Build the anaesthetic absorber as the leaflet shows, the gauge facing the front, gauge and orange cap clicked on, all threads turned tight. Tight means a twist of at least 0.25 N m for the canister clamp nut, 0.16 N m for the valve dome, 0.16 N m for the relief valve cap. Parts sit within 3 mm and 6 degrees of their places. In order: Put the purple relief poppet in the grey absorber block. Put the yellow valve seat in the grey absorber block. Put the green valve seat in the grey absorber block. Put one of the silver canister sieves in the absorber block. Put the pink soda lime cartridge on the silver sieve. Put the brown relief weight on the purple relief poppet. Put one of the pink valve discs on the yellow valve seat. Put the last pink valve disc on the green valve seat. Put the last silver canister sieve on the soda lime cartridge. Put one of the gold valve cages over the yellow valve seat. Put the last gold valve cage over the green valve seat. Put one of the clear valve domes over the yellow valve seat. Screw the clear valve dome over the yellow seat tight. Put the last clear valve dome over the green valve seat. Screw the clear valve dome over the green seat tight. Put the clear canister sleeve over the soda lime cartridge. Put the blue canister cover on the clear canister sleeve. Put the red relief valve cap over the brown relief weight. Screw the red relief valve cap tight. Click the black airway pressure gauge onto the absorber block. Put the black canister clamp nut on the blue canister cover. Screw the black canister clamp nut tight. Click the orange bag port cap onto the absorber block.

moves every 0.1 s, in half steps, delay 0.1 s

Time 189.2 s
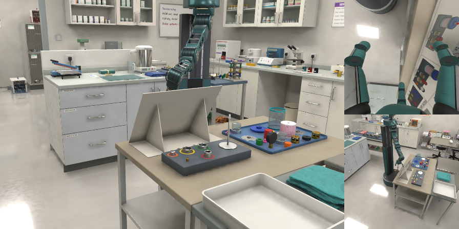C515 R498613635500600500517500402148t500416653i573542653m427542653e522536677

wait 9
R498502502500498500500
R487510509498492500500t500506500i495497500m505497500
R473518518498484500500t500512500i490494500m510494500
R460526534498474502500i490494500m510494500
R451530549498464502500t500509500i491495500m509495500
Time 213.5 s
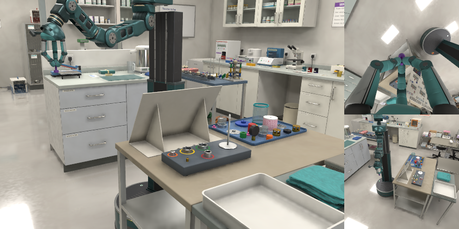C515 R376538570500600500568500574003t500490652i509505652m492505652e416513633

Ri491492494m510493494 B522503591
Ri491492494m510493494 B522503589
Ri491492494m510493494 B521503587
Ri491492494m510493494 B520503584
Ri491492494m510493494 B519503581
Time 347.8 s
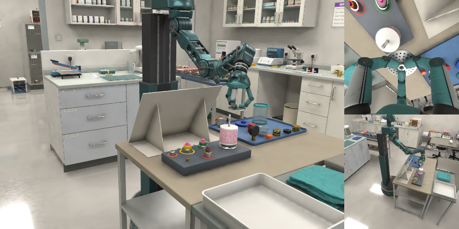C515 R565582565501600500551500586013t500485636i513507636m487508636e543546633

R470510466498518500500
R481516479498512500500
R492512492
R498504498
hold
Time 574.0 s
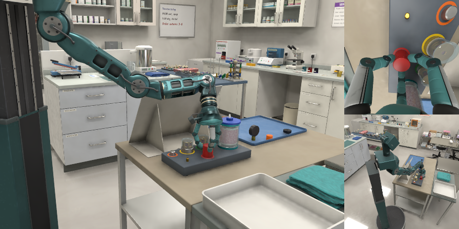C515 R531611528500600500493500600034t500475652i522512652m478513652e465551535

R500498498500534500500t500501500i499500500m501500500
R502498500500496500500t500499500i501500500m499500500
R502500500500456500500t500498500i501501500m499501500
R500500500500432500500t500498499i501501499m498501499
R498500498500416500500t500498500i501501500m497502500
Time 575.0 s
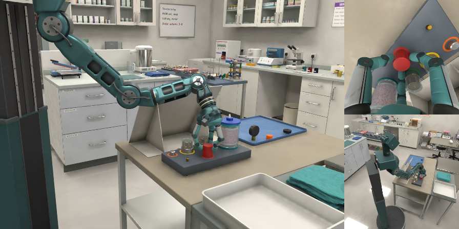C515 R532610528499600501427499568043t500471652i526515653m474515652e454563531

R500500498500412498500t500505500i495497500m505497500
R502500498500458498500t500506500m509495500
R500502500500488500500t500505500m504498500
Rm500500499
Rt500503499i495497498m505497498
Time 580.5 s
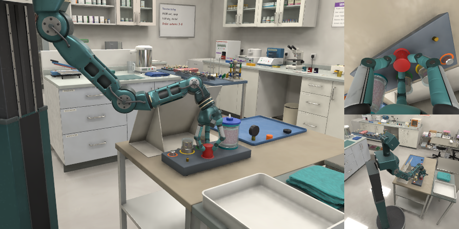C515 R532611527500600501415500552033t500476652i521512652m477513652e452566530

R500500504500516500500i474487485
Ri474487485
Rt500519491i474487485
Ri474487485
Ri473488485
R500500502500500500500i473488485
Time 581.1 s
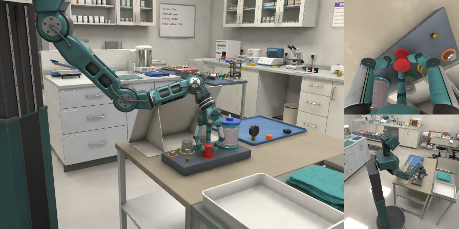C515 R532611527500600500420500560033t500477652i521512652m476514652e453565531

Ri473488485
Ri473488485
Ri473488485
Rt500516493i477490488m525486487
Rt500507497i490496496m511494496
Rt500499500i500500501m500500501
Rt500499500i501500500m499500500
Rt500498500i501501500m499501500
Ri501501499m498501499
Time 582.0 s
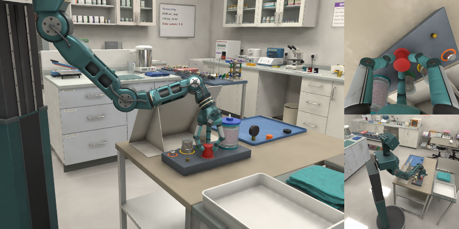C515 R532611527500600500419500559037t500475652i523513653m475514653e453565531

Rt500496499i504502499m496502499
Rt500494500i506503499m496502500
Rt500494500m498501500
Ri503502500
hold
Ri500500501
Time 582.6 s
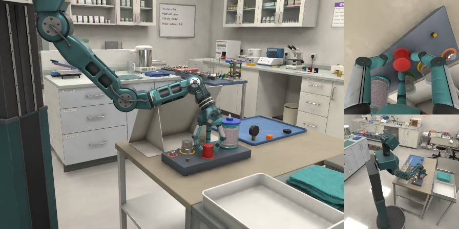C515 R532611528500600500420500560049t500467652i529517652m471516652e453565531

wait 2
R500482502500502500500t500500501
R498462502
R500440502
R500424502
R502406508
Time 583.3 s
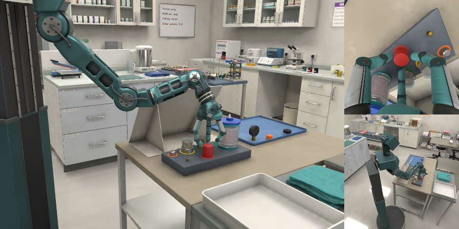C515 R531604528500600500420500561049t500467653i529517653m471516652e454564531

R501398518t500504500i497498500m502499500
R502398538t500504499i495497499m504498499
R503408558t500511496i487492495m513493495
R504420572t500502499i498499499m502499499
R503428584t500499501i502501501m499501501
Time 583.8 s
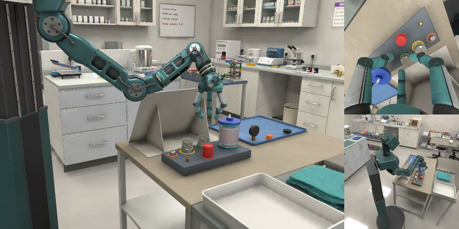C515 R532578535500600500420500560039t500472652i524514652m476514651e462555536

R505436590
R504442594500498500500
R504448596
R504450598
R506452599
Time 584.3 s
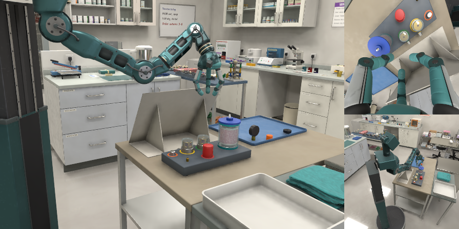C515 R533561559500600500420500560042t500471653i525515653m475515652e467540551

R504452594
R503458584
R504464570
R503474552
R502480536
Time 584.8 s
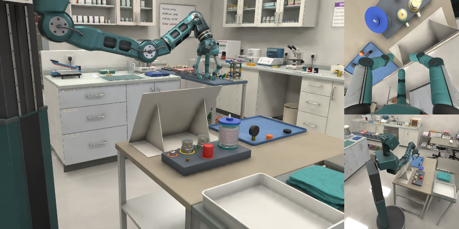C515 R534550583500600499420500560042t500471653i525515653m475515652e469522565

R501490518
hold
hold
R500500500500498500500
hold
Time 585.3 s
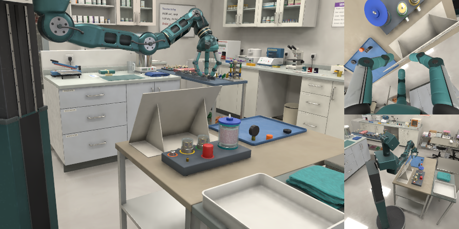C515 R534547588500600500420500560042t500471653i525515653m475515652e468516568

R500500500
B500500500
B499500497
B497500493
B495500489
B492500485
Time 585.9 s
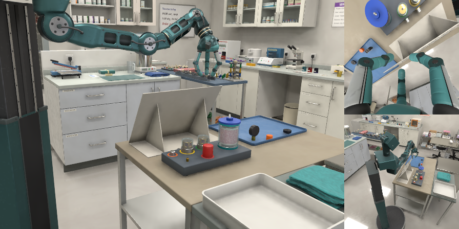C515 R535547586500600500420500560042t500471653i525515653m475515652e468516567

B490500481
B488500477
R498498498 B486500474
R500500498 B484500468
B482500464
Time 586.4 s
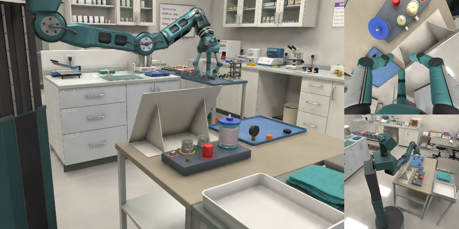C515 R534547575500600500425500566042t500471653i525515653m475515652e466516560

B480501460
B478501456
B477501453
R498498500 B475501450
B473501446
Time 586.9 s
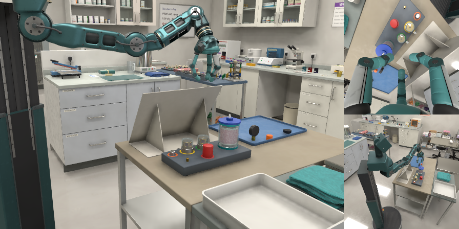C515 R528547549500600500439500579042t500471653i525515653m475515652e459516547

R500500498 B472501443
B471501439
R500500500500502500500 B469501435
R500500500 B467501431
B466502428
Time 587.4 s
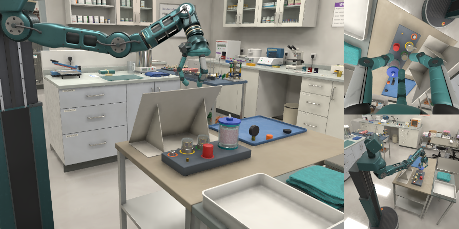C515 R514547518500600500459500591042t500471653i525515653m475515652e447516533

R498498502 B465502424
B464502422
B464502421
B463502417
B462503415
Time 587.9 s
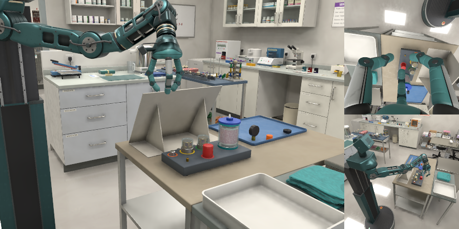C515 R487547487500600500487500599042t500471653i525515653m475515652e427516520

R500500500 B461503413
B461503413
B461503413
B460503412
B460503412
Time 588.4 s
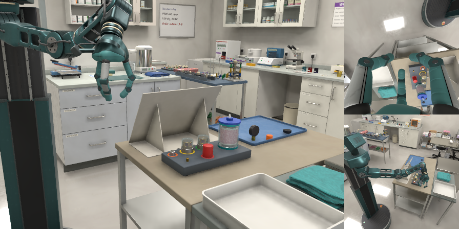C515 R449547462500600500520500598042t500471653i525515653m475515652e402516513

B460504412
B461504412
B461504414
B462504416
B462504417
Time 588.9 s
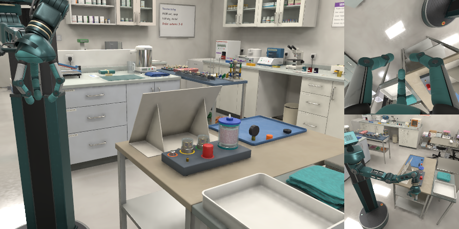C515 R407547451500600500548500588042t500471653i525515653m475515652e376516514

B463504420
B463503422
B465503425
R502500500 B466503427
B467503429
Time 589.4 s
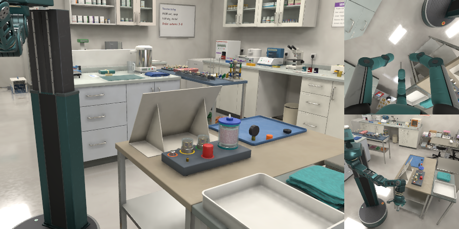C515 R359547454500600500574500567042t500471653i525515653m475515652e352516523

B468503433
B469503436
B471502441
R502500500 B473502445
B475502448
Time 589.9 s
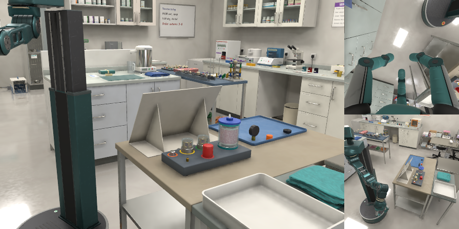C515 R323547468500600500589500545042t500471653i525515653m475515652e335516536

B476502451
R500500498 B478502455
B480501460
B482501464
B483501467
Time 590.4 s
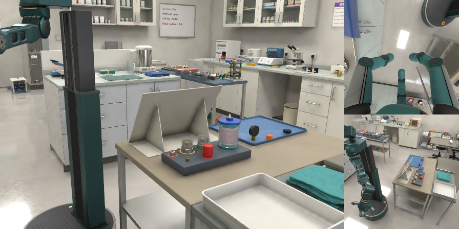C515 R301547483500600500596500527042t500471653i525515653m475515652e325516548

B485501469
B488501475
R500500500 B490501479
R500502498 B492501483
R502502498500498500500 B494501487
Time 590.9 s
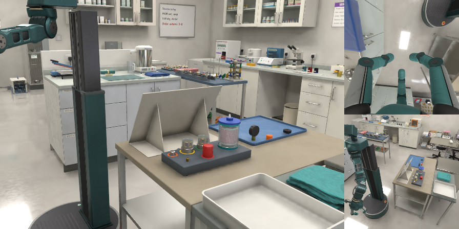C515 R290547494500600500599500516042t500471653i525515653m475515652e321516555

B497501491
hold
B496501496
B488501497
B479501499
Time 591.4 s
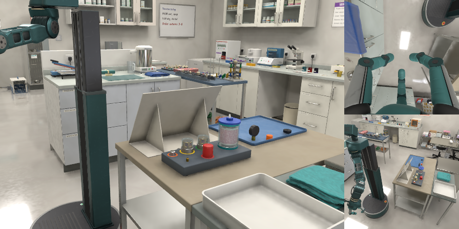C515 R288547496500600500599500514042t500471653i525515653m475515652e321516558

B470500505
B461500508
B453500508
B446499507
B441499507
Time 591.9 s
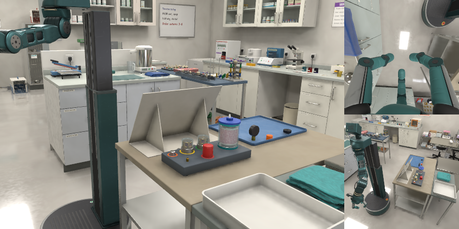C515 R297547505500600500599500512042t500471653i525515653m475515652e334516567

B436499505
B432498503
B430498503
B429498500
B429498498
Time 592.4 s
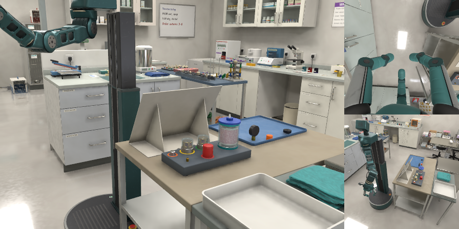C515 R327547521500600500599500512042t500471653i525515653m475515652e365516584

B431499497
B434499496
B438499496
B443499497
B449499496
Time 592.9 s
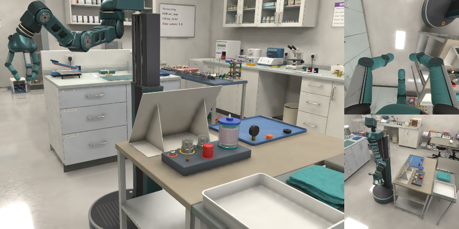C515 R361547541500600500599500512042t500471653i525515653m475515652e396516601

B456499496
B464499496
B473499496
B482499496
B491499497
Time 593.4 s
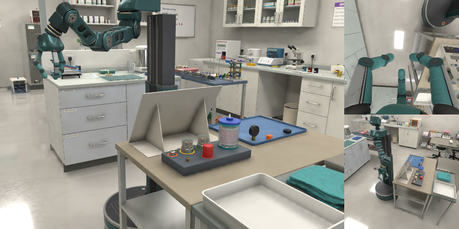C515 R380547553499600500599501511042t500471653i525515653m475515652e414516612

hold
hold
hold
hold
hold
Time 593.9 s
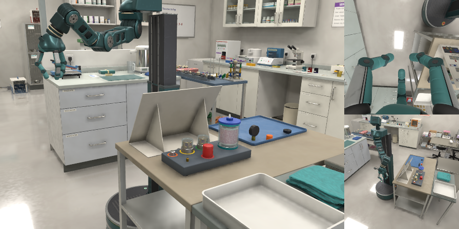C515 R380548554500600500599500510042t500471653i525515653m475515652e416516613

hold
hold
hold
B500500500
B500500502
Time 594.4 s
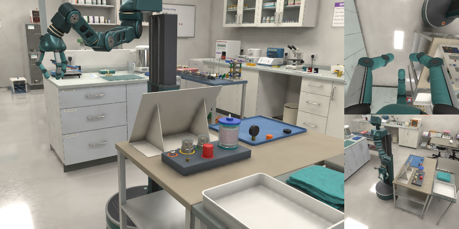C515 R381547554500600500599500511042t500471653i525515653m475515652e416516613

B501500507
B502500515
B502500523
R502500498 B503500531
B504500537
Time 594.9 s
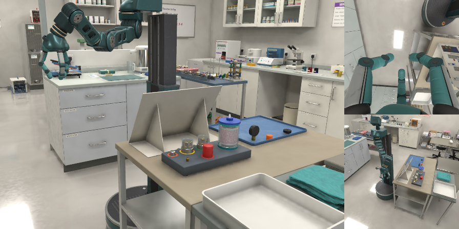C515 R386547551500600500599500514042t500471653i525515653m475515652e419516612

B505500543
B505500549
R500500500 B505500555
B506500561
R502500500 B507500565
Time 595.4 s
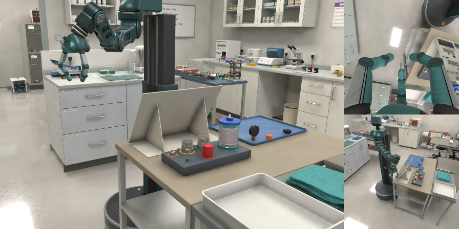C515 R410547540500600500595500530042t500471653i525515653m475515652e433516605

B508500570
R502500498 B508501575
B508501579
B508501582
B509501584
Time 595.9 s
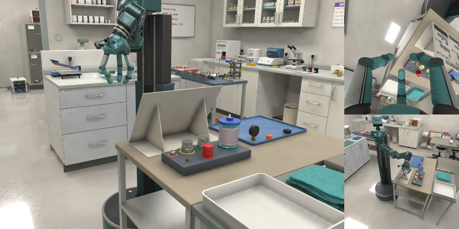C515 R451547530500600500584500554042t500471653i525515653m475515652e456516600

B509501586
B509501587
B509501588
B510501588
B510501587
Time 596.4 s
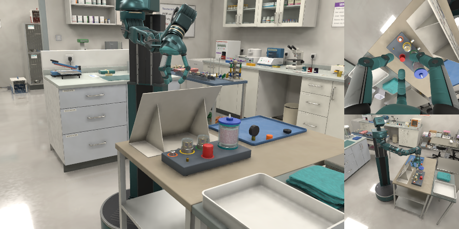C515 R501547534500600500564500577042t500471653i525515653m475515652e485516601

B509501586
B508501584
B508501581
B509500578
B508500574
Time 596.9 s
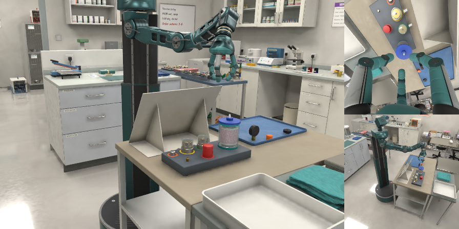C515 R548547553500600500537500593042t500471653i525515653m475515652e511516612

B507500570
B507500566
B507500561
R498500500 B506500555
B505500549
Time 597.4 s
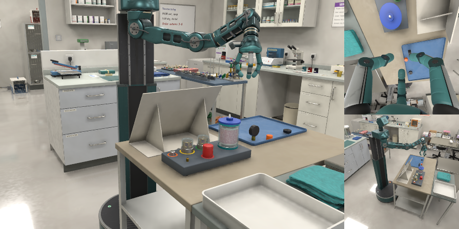C515 R577547576500600500514500599042t500471653i525515653m475515652e529516626

B504500543
B504500536
R498500500 B503500529
R498500498 B503500522
B502500515
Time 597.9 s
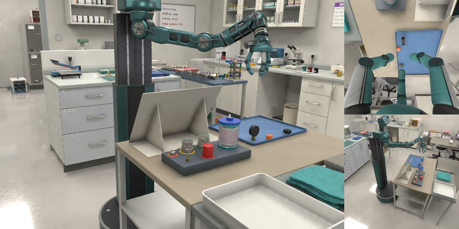C515 R595547597500600500497500600042t500471653i525515653m475515652e538516636

R498498496 B501500508
hold
hold
R498500502
hold
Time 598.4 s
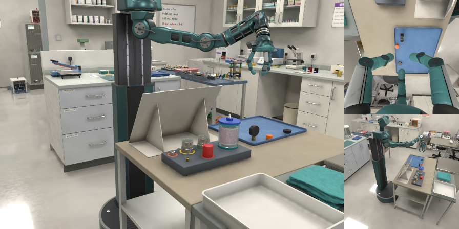C515 R598547600500600500494500600042t500471653i525515653m475515652e540516638

hold
hold
R502512502
R504528502
R506546504
